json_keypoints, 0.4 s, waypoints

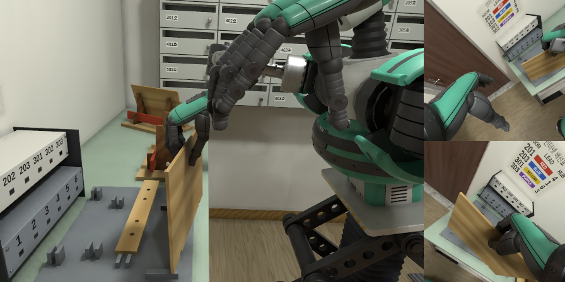R 428 95 199, 0 0 -100, 99 12 0, 0, tips 16 39 124, 21 56 126, 4 53 125, -13 49 121, -28 51 109. L 316 344 355, -1 0 -100, -100 -1 1, 96, tips 15 12 123, 21 -106 124, 4 -106 125, -13 -107 122, -28 -104 102. Base. Camera 382 631 423, 0 -95 -32, -100 -2 5
{"right": {"points": [428.2, 94.5, 319.0, 417.5, 93.8, 199.1, 437.7, 96.2, 199.0], "thumb": [16.0, 39.0, 124.1], "index": [20.6, 56.1, 125.6], "middle": [3.8, 52.6, 125.3], "ring": [-12.8, 48.7, 121.4], "little": [-27.6, 50.6, 109.2]}, "left": {"points": [316.4, 344.6, 474.7, 257.6, 343.9, 355.1, 373.6, 344.9, 354.4], "thumb": [15.1, 12.0, 123.1], "index": [21.1, -105.7, 124.2], "middle": [4.0, -106.2, 125.3], "ring": [-12.5, -106.9, 121.6], "little": [-28.1, -104.4, 102.2]}, "base": [0.0, 0.0, 0.000]}

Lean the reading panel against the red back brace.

{"right": {"points": [434.4, 71.8, 338.2, 423.4, 70.7, 218.3, 443.3, 73.1, 218.1], "thumb": [16.0, 57.0, 117.1], "index": [20.5, 44.1, 120.6], "middle": [4.7, 48.0, 123.2], "ring": [-12.4, 47.1, 121.1], "little": [-27.7, 50.9, 109.1]}, "left": {"points": [316.2, 344.5, 474.8, 257.5, 343.8, 355.2, 373.4, 344.9, 354.5]}, "base": [0.1, 0.0, 0.000]}
